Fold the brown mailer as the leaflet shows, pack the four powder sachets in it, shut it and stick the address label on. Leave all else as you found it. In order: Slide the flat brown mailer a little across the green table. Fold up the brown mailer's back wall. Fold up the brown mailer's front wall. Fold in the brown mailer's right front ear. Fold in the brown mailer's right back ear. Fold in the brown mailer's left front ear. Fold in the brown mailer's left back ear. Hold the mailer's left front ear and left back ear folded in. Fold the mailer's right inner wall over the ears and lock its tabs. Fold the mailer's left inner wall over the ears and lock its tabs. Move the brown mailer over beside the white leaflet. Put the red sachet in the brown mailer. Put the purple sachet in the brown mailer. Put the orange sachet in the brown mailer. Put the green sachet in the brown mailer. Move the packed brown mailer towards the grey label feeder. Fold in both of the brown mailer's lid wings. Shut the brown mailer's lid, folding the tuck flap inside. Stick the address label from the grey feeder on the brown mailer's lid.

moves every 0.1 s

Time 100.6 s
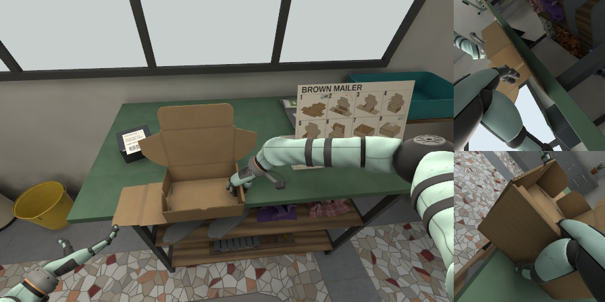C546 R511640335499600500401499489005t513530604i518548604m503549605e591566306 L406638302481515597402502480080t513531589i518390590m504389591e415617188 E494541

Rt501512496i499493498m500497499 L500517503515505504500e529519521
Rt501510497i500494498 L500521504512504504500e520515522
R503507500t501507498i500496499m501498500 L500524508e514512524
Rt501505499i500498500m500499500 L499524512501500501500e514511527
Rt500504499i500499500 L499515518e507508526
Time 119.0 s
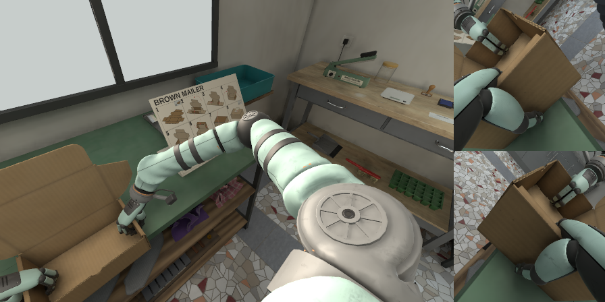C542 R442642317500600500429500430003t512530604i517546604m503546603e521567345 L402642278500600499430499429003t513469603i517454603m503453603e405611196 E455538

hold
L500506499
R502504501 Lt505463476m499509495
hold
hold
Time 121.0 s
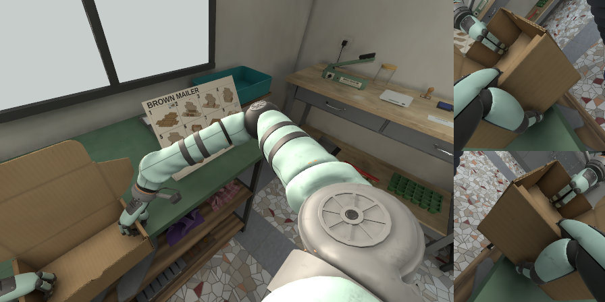C542 R447635314501600501429501430003t513531603i518546604m505547604e525562345 L407636275500600499430500429003t513468603i518453604m502452604e405611192 E455538

B500458500
B500452501
B500447501
B500442500
Lm502511494 B500438500
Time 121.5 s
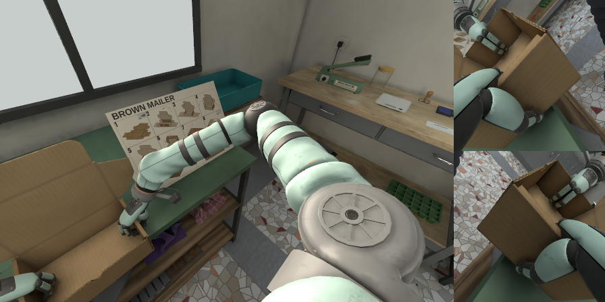C542 R446635314501600501429501430003t513531603i518546604m505547604e524562344 L407636274500600499430500429003t513468603i518453604m502452604e403611190 E455538

B500435500
B500432500
B500430501
Li498522487m499510495 B500430501
B500432500
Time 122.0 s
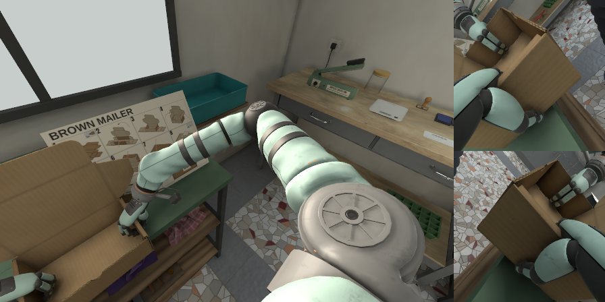C542 R446635313500600500429500430003t513531603i518546604m505547604e523562343 L406636274500600499430499429003t513468603i518453604m504452604e402611189 E455538

B500433500
B500435500
B500439500
Lt505465478m502511494 B500443500
B500448501
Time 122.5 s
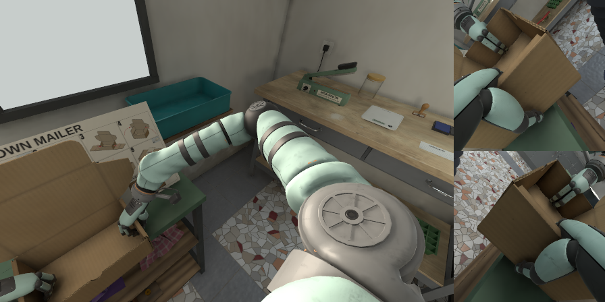C542 R446636313500600500429500430003t513531603i518546604m505547604e523562343 L406636274500600499430499429003t513469603i518453604m504452604e402610189 E455538

B500454501
Lm499510495 B500460500
B500467500
B500475500
B500482500
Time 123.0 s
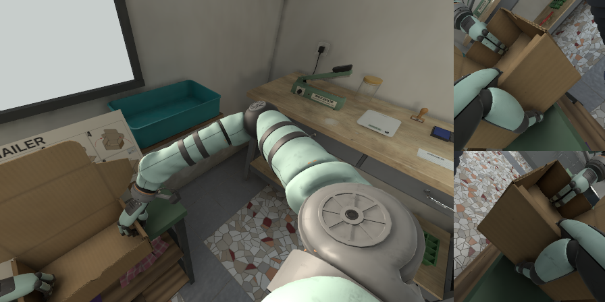C542 R446636313500600500429500430003t513531603i518546604m505547604e525562345 L406636273500600499430499429003t513469603i518453604m503452604e404610191 E455538

B500490500
hold
hold
hold
hold
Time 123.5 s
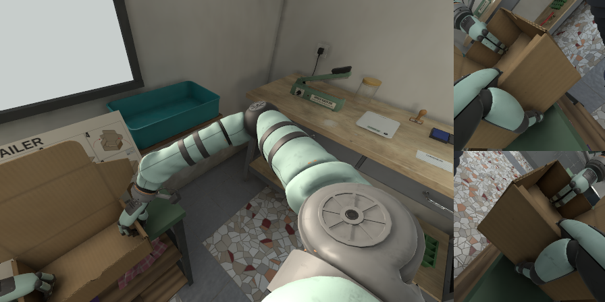C542 R446635314501600500429501430003t513531603i518546604m505547604e526562346 L406636274500600499430500429003t513469603i518453604m503452604e406611192 E455538

hold
R500501505 L499500504500501500500
R498504508t506536478i498475485m499489495 L495503507t504465478m501511494
R496507509 L492507508501500500500
R495509510 L492509508
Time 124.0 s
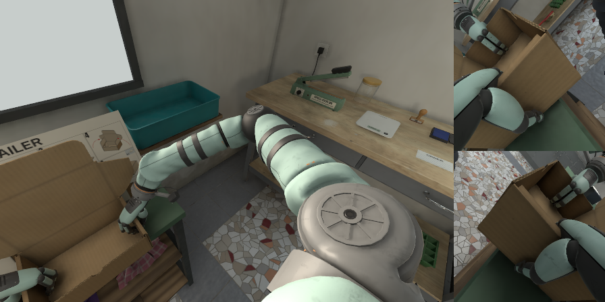C542 R444638317500600500429500430003t513531604i518546604m503547604e525564345 L404639277500600499429499429003t513468603i518453604m503452604e405610195 E455538

R497509507 L495509504
R501509502 L498508500
R502506501 L500505499
R502503500 L500503498
hold
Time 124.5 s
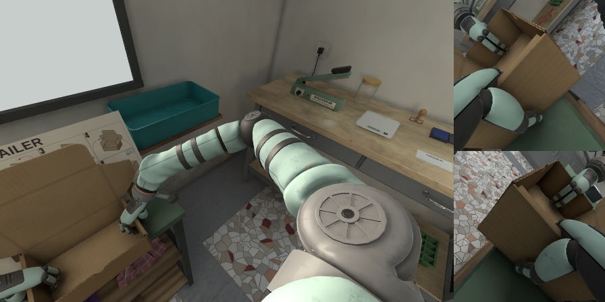C542 R443642318500600500429500430003t513531604i518546604m503547604e523567344 L403642279499600499429499429003t513469603i518454603m503453603e406611197 E455538

R502502501
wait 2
R502501501t502520492i499486494m501495498 L500502498t502480491i499512494m501505497
R502500501t500501500i500499500m500499500 L500501498t500501500i500501500m500501500
Rt500499500i500501500m500501500 Li500499500m500499500
Rt500499500i499502500m499502500 Lt500501500i500498500m499498500
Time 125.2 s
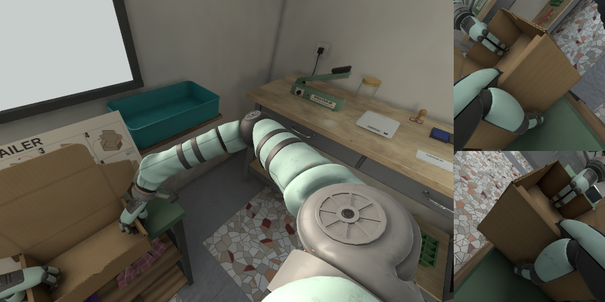C542 R443641318500600500429500430007t513529604i518548605m503548605e523567344 L403642279500600499429499429007t513471604i518452604m503451604e406611197 E455538

Rt500499499m500502499 Lt500501500i500498500m500498500
R502499500t500498500i500502500m500502500 L500499498t500502500i500497500m500497500
R504490500t500491500i500510500m500509500 L500491497501501500500t500510500i500489501m500491501
R506479499t500487501i500518500m500514501 L501480496t500515500i500480501m500485501
R506467498500501500500t500487500i499521499m500514500 L504470496i500483501m500487501
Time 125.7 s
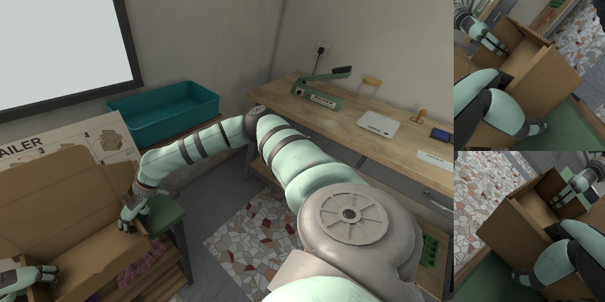C542 R445635318500600500429500430029t513519604i518561605m503560605e526564345 L404636277499600500429499430031t513482604i518437605m503439605e405610195 E455538

R507460497t500492500i499510500m500508500e508473505 L505463496i500492500e487487501
R508455497499502500500i500501500m500504500e511470504 L505456494i500501500e484483501
R510455501499504500500i500497501e516471503 L503453490500499499500e481479496
R517461510499510501500 L497460477501493498500e484483479
R524468518499516501500 L491469463501488498500e490490462
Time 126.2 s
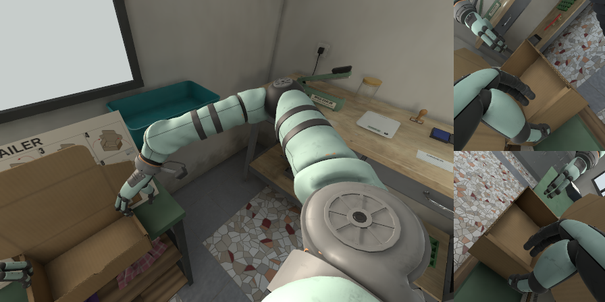C542 R452613320498600500421499439040t513513604i518566605m503566605e536548347 L404614270500600501434501425039t513487604i518435605m503434605e396601190 E455538

R527471521498518501500i500499500 L492476456502485498500
R527471521498518502500 L496479456502484498500
R526471522499518502500 L501482457502483498500
R523472523499518502500 L504485459502482498500e513497453
R516472523499518502500 L505487460502482498500
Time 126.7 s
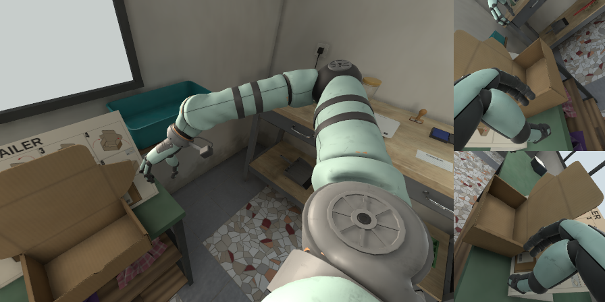C542 R464598334494600499405494471040t513513604i518566605m503566605e558537344 L403604247501600507461507408039t513487604i518435605m503434605e398598164 E455538

R510472522500518503500 L505488462502483498500
R508472522500518503500 L503492476501490498500
R508472522500518503500
R507473523501518503500
R507473523501518503500
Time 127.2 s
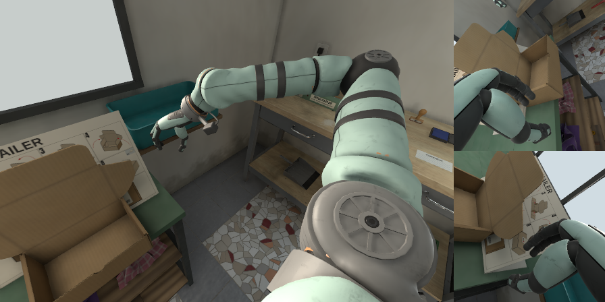C542 R468584345488599502401488502040t513513604i518566605m503566605e568531338 L404602239502600509473509404039t513487604i518435605m503434605e403596152 E455538

R508472522501518503500 L501499499
R508471521501518504500
R508471521501518504500
R508471521501518503500
R508472522500518503500
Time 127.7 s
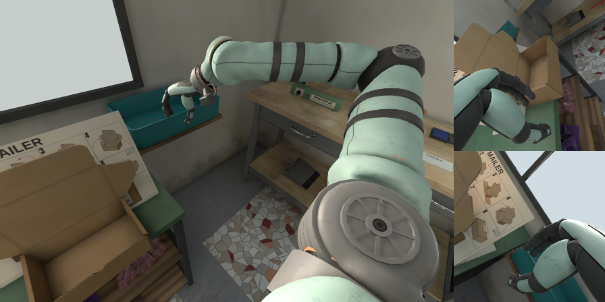C542 R472568359483598508410481539040t513513604i518566605m503566605e573527334 L404602239502600508473509404039t513487604i518435605m503434605e403596151 E455538

R507474520500517503500
R505483512501511502500
R502493503
hold
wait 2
R501499499
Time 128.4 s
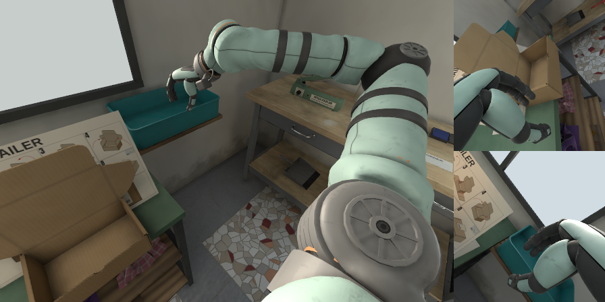C542 R474562364482598511416479550040t513513604i518566605m503566605e574526333 L404602239503600508473509404039t513487604i518435605m503434605e403596151 E455538

R502499499 L500498498
hold
R502499499
hold
hold
hold
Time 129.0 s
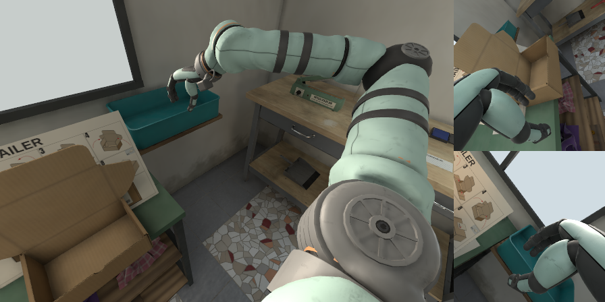C542 R474562364482598511416479550040t513513604i518566605m503566605e575526333 L404602239503600508473509404039t513487604i518435605m503434605e403596151 E455538

B499496504
B497488511
B494480518
B492472526
B491465533
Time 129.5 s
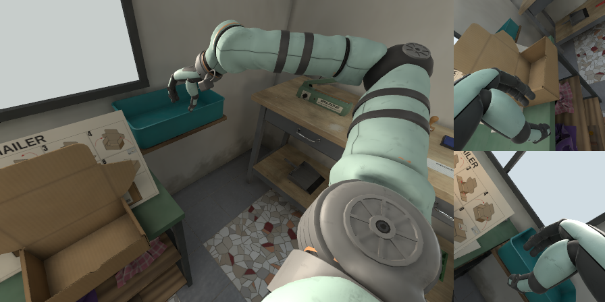C542 R475562364482598511416479550040t513513604i518566605m503566605e576526334 L404602239503600509473509404039t513487604i518435605m503434605e404596152 E455538

B489458539
B488452545
B487447550
B486442555
B485438558
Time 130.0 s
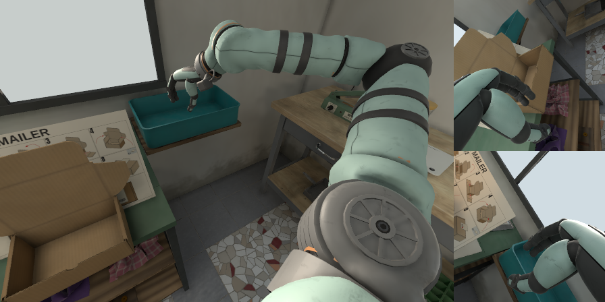C542 R474562364482598511416479550040t513513604i518566605m503566605e575526337 L404602239503600509473509404039t513487604i518435605m503434605e408596151 E455538

B485435560
B485433562
B484433563
B484433562
B485435560
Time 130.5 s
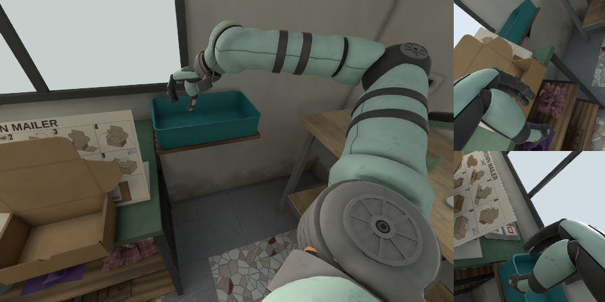C542 R474562364482598511416479550040t513513604i518566605m503566605e574526334 L403602239502600508473509404039t513487604i518435605m503434605e402596151 E455538

B486438558
B486441555
B487446551
B488452545
B489458540
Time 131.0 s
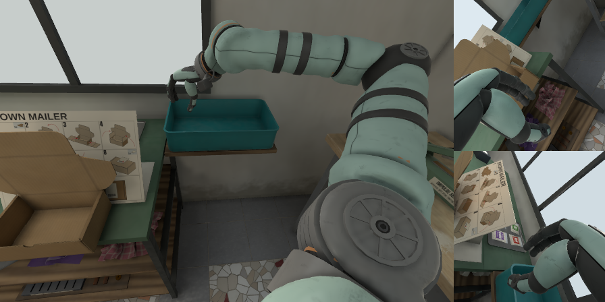C542 R474562364482598510416479550040t513513604i518566605m503566605e574526335 L403602239502600508473509404039t513487604i518435605m503434605e405596150 E455538

B491464534
B492471526
B494480519
B497488512
B499494505
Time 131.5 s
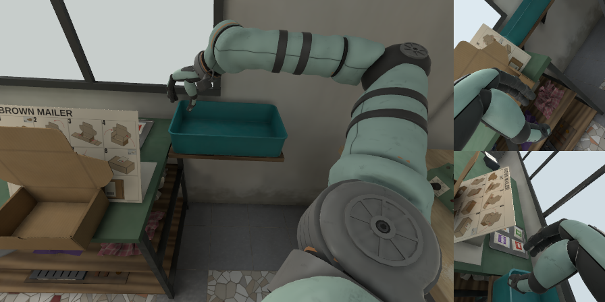C542 R474562364482598510416479550040t513513604i518566605m503566605e573526333 L403602238502600508473508404039t513487604i518435605m503434605e402596150 E455538

B501494507
R499498498 B505487516
B508477528
B510468539
B513460548
